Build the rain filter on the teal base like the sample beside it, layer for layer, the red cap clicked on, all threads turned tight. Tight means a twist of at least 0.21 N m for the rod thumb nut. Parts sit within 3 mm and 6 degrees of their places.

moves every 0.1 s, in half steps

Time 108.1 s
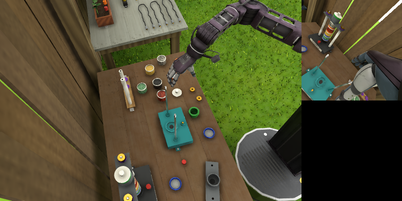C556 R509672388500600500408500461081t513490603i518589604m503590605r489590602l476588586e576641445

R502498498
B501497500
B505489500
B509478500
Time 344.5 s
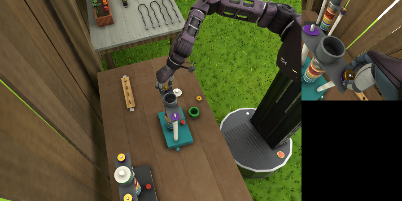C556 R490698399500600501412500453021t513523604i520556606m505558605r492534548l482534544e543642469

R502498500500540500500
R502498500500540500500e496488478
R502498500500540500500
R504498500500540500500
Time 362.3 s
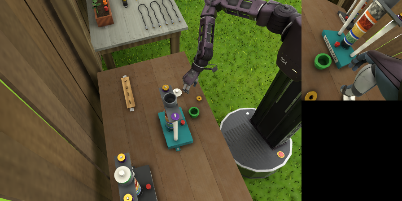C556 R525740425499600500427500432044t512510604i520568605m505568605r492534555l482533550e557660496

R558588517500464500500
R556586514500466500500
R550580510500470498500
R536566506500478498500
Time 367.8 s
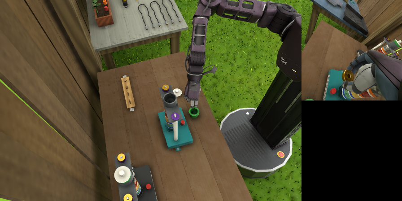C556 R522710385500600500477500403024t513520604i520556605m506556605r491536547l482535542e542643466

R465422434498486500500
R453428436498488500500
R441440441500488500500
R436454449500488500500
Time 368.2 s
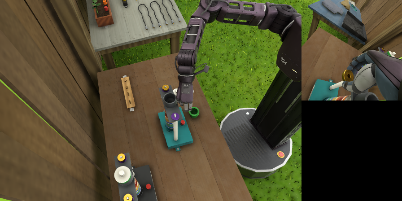C556 R513694372500600500487500401024t513520604i520556605m506556605r491536547l482535542e540642453

R432470457500488502500
R442488469500492502500
R464506480500496502500
R484512492
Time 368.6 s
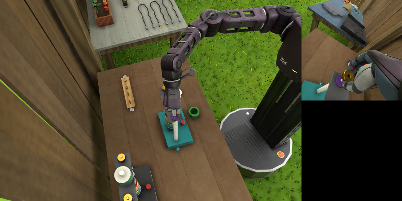C556 R499690363501600500495500400024t513520604i520556605m506556605r491536547l482535542e540647438

R496506498
hold
hold
hold
hold
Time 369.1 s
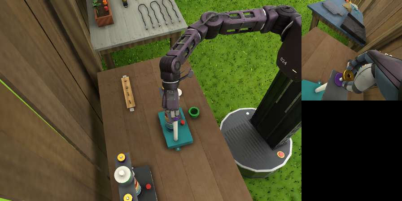C556 R498691363500600500495500400024t513520604i520556605m506556605r491536547l482535542e540648437

R504498500
hold
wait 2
R504500498
R504500496
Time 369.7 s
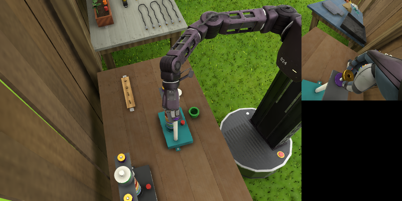C556 R498691363500600500495500400024t513520604i520556605m506556605r491536547l482535542e540648437

R502502496i500495499m499493497r500501500
R502506498
R504508498e500502500
R504510500e498498498
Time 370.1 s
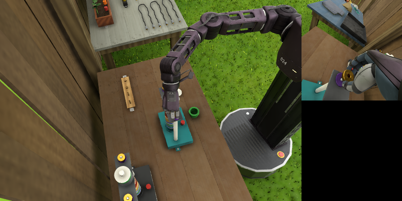C556 R498693362500600500495500400023t513520604i520556605m505555605r491536547l482535542e540648437

R502510500
R502510500
R504510498
R504510498
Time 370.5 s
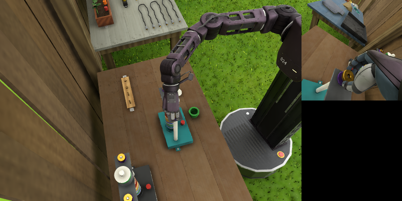C556 R498695363500600500495500400023t513520604i520556605m505555605r491536547l482535542e540649437

R504508500
Rt499509499i499497500m500496499
R504500498
Rt500510498i499496499
Rt501512497m500494498
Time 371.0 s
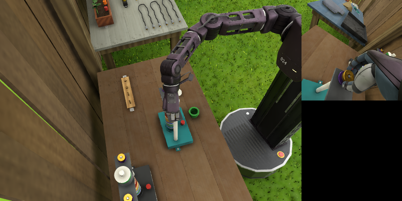C556 R498696363500600500495500400024t512519605i520556605m505556605r491536547l482535542e540649437

R502502498500520500500t501513497i500495499
R502500498500556500500
R504500498500584500500e508432520
R504500498500590500500i499496499
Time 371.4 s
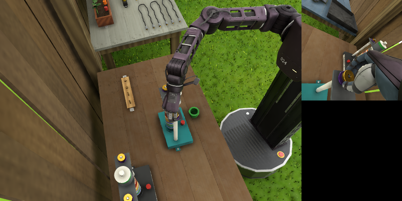C556 R498696363500600500461500408024t512519605i520556605m505556605r491536547l482535542e540642440

R504500498500590500500
R504502498500592500500
R502500498500600500500e520468446
R502500498500580500500e506502464
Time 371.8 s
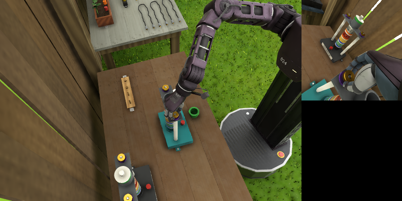C556 R498696363500600501412500452023t511520604i520556605m505557605r491536547l482535542e545629432

R502500498498540500500
Rt504512497m500492497
R502500498500502500500
R502500498t503511498i500497499m500493498
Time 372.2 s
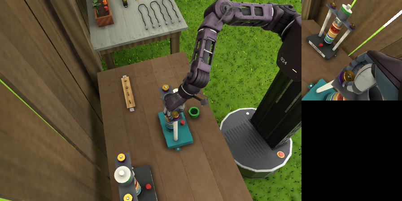C556 R498696363500600500405500468024t512520604i520556605m505556605r491536547l482535542e545630430

Rt502509498i500498499m500495498
Rt501504499i500499499m500498499
Rt499500500i499500500m500501500e496510504
R504498498500502500500t500498500i500502500m500502500
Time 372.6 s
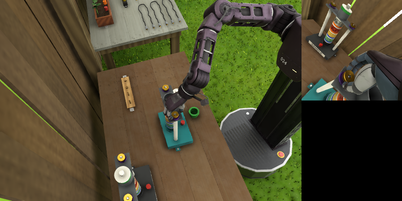C556 R498696363500600500405500468026t511518604i520557605m505557605r491536547l482535542e545631430

Rt500496500i500504500m500504500e496510504
R496500488t501494500i500509500m500508500r500499502l500499502
R482504474500498500500t501496500i500507500m500506500r500498503
R472504470t501498500r500498506l501498505e494540472
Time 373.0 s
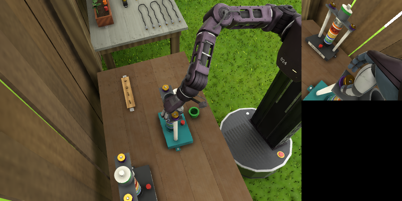C556 R497697360500600500405500468040t511511605i520564605m505564605r491535549l481534544e544634428

R466502478t501503500r500500504l500499503e494542478
R462502494t501508500r500500502
R462502510t498512499r500500502l500500501
R470502530t494513499l501500501
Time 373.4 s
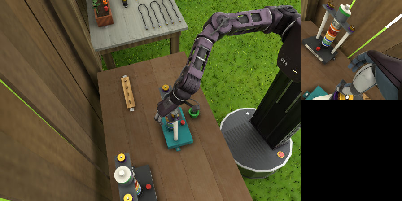C556 R489697358501600499405501468041t522511604i520565605m505565605r491534553l481533547e544640425

R482502548t492511499l501500501
R506502548t490505500r500500502l500500501
R534500528t491499500l500500501
R544496500t498496501l500500501
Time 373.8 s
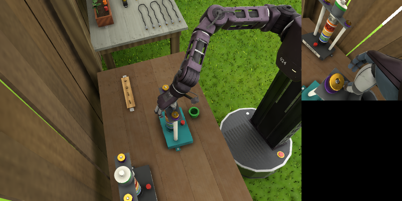C556 R492697366500600499405500468032t511520604i520565605m505565605r491534555l482533549e542638433

R542498480t500495501l500500501
R526500468t503494501
R510500460t507495501e508502464
R492500462t509500500l501500501
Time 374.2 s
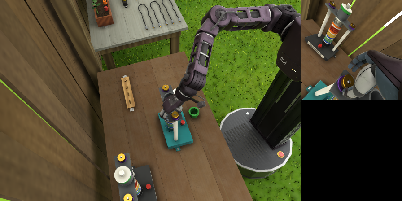C556 R496697360500600500405500468046t508506604i520565605m505565605r491534555l482533549e543637430

R474500474t511505500
R464500492t507510500
R460500510t502512500
R470500528t498512499
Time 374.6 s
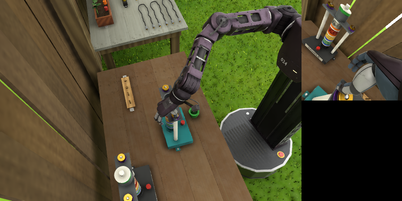C556 R489697358501600500405500468040t523512604i520565605m505565605r491534555l482533550e543641425

R484500546t496510499
R508500544t494504500
R534500526t492498501
R544500502t491493501e502478512
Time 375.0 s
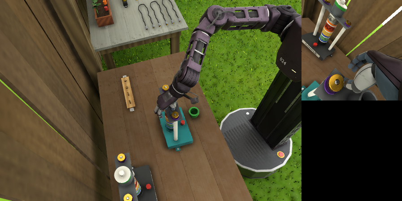C556 R490697366500600500405500468027t516525603i520565605m505565605r491534555l482533550e542639433

R544500480t493490502
R530500468t497488502
R512500458t503490501
R492500462t508495501
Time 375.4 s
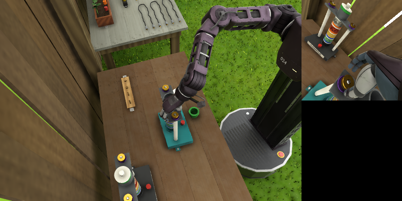C556 R495697361500600500405500468043t502509604i520565605m505565605r491534555l482533550e543637430

R476500472t511502501
R464500490t511509501
R460500506t507515501
R466502528t501519500
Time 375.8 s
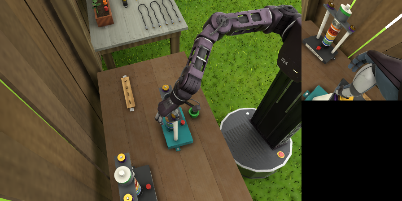C556 R490697358501600500405500468048t523504605i520565605m505565605r491534555l482533550e543641425

R480502546t495518499
R502502548t490515499
R528502534t485505500e498474534
R542500506t490496501e502478514
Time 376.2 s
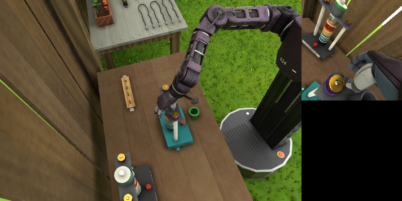C556 R491697366500600499405500468024t515528602i520565605m505565605r491534555l482533550e542638433

R544500482t491491501e504488494
R530500466t496488502
R514500458t501487502
R494500460t506491502
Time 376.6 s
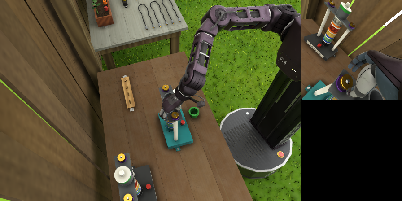C556 R495698361500600500405500468043t498509603i520565605m505565605r491534555l482533550e543637430

R478500468t511498502
R468500486t516507502
R462500500t519515502
R464502516t520523501
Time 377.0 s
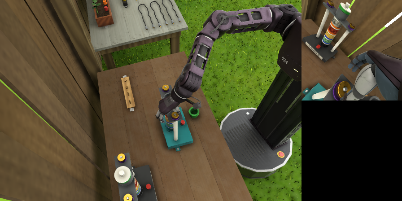C556 R491697361501600500405501467060t507493603i520565605m505565605r491534555l482533550e543640426

R472504528t517529500
R492504524t515533498
R524504510t513527496
R544498494e504478510
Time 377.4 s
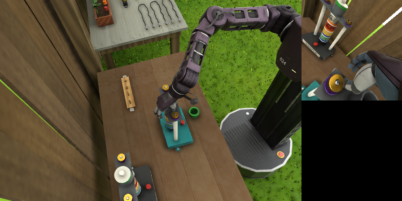C556 R490698365500600500405500468028t517524602i520565605m505565605r491534555l482533550e542639433

R546496480t505505499
R534496466t506495502
R520496452t508487505
R508498450t511481506
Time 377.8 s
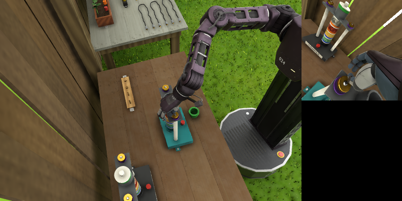C556 R493697360500600499405500468015t515537598i520565605m505565605r491534555l482533550e543637430

R492502466t511474507
R472504494t505474504
R458500514t494490501
R470500528t491498500
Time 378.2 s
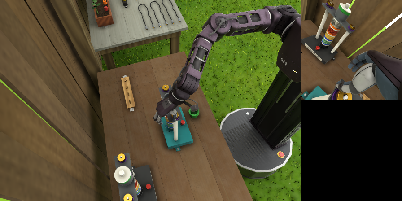C556 R488698358501600499405500468040t525513604i520565605m505565605r491534555l482533550e543642425

R488500544
R514500546t487499500e492478546
R540500534t489495500
R556498508t492495500
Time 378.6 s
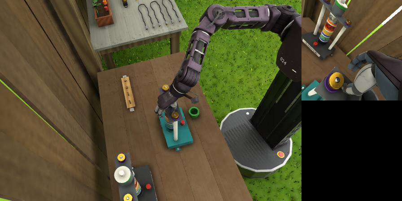C556 R492698367500600499405500468037t511515604i520565605m505565605r491534555l482533550e542638433

R556500482t499498500
R540500476t502500500
R520500486
Rt502501500
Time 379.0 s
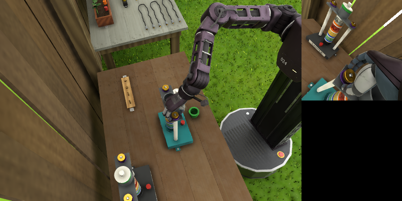C556 R499698363500600500405500468038t512514604i520565605m505565605r491534555l482533550e543636433

hold
hold
R496496486
R482496468
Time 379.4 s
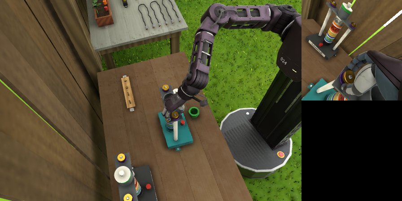C556 R497698362500600500405500468038t512514604i520565605m505565605r491534555l482533550e543636432

R472498464
R466498476
R464498494t501508500
R462500512t498510500
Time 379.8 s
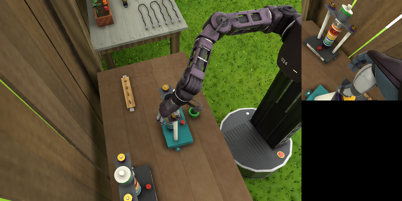C556 R491698357501600500405501468044t519508605i520565605m505565605r491534555l482533550e543641425

R470500530t495511500
R482500548t492510500e492490536
R506500546t490504500
R534500526t490498500
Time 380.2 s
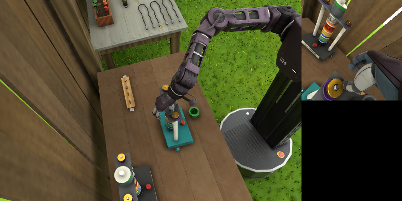C556 R489698365500600499405500468032t513520604i520565605m505565605r491534555l482533550e542639431

R546498500t497496500
R542498482t501494500
R526500470t504494500
R510498460t507495500
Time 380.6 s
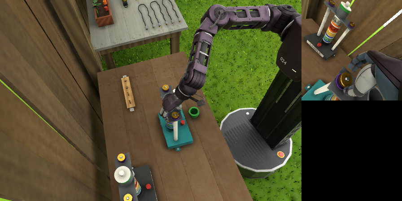C556 R496698362500600500405500468042t505510604i520565605m505565605r491534555l482533550e543637432

R492498462t510499500
R476500472t510505501
R464500492t507509500
R462500510t503512500
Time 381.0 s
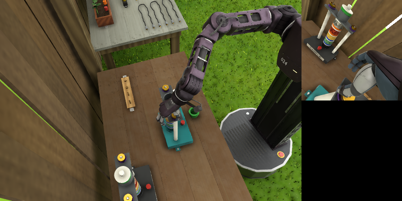C556 R491698357501600500405500468044t520508604i520565605m505565605r491534555l482533550e543641425

R470500530t498512500
R484500546t494509500e492490534
R508500544t491503500
R534500526t492497501
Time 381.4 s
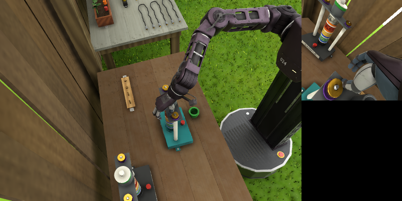C556 R489698365500600499405500468029t516523603i520565605m505565605r491534555l482533550e542639431

R544500500t493494501
R542500480t496491501
R530500466t499489501
R516498456t505489501
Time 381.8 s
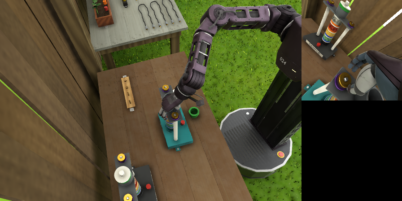C556 R495698363500600500405500468035t499517603i520565605m505565605r491534555l482533550e543637432

R498498456t509490502
R484498462t517494502
R472498476t523501503
R468498492t527508503
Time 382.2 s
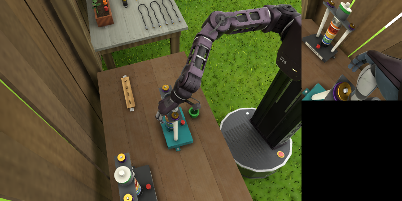C556 R490698360500600500406500467052t495500601i520565605m505565605r491534555l482533550e543641426

R472498512t530514503
R484502528t529519501e494488534
R510502526t526520499
R538500516t518515498
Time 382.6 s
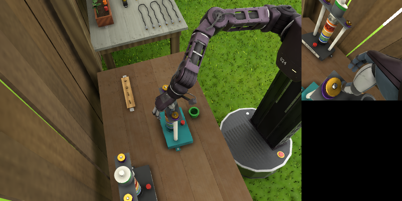C556 R489698365500600500405500467032t518520603i520565605m505565605r491534555l482533550e542639431

R548498496
R548498476t509498500
R538498458t508489502
R526496444t510481504
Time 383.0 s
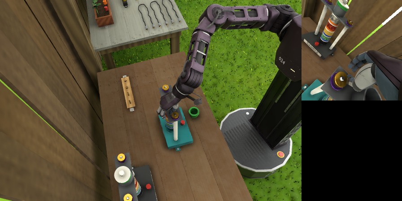C556 R493698364500600500405500469017t511535599i520565605m505565605r491534555l482533550e542637432

R512496444t514476504
R498502454t516470505
R474504488t506473503
R458500518t492494501
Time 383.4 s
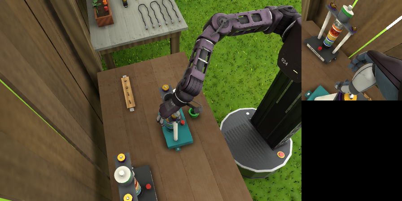C556 R492698356500600500405500468043t526509604i520565605m505565605r491534555l482533550e543641424

R466500536t489504500
R488500544t490507500e492488536
R514500546t487503500
R540500534t487496501
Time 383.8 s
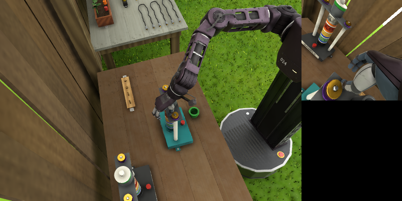C556 R488698364500600500405500468032t518520604i520565605m505565605r491534555l482533550e542639431

R556500510t490493500
R558500483t495495500
R542500476502476500500t500498500
R520500484502438500500t503500500
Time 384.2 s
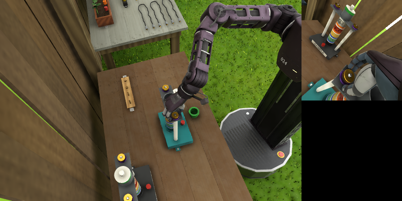C556 R499698363500600501410500456039t510513604i520565605m505565605r491534555l482533550e542637434

R506500500500414500500e488524548
R500498504498408500500t502501500
R502496500498408500500
R502498498500408500500
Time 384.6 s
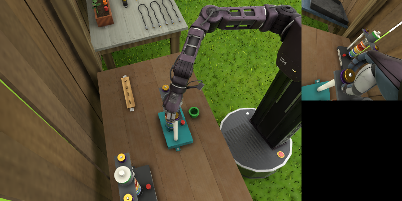C556 R499698363500600500455500411038t512514604i520565605m505565605r491534555l482533550e540644442

R500500498500408500500
R500500500500404500500
R504500500498422502500
R506500498498456502500
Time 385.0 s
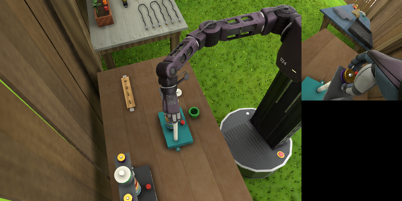C556 R499698363500600499513499401038t512514604i520565605m505565605r491534555l482533550e540655433

hold
hold
hold
hold
Rt500504500i500496500m500495500
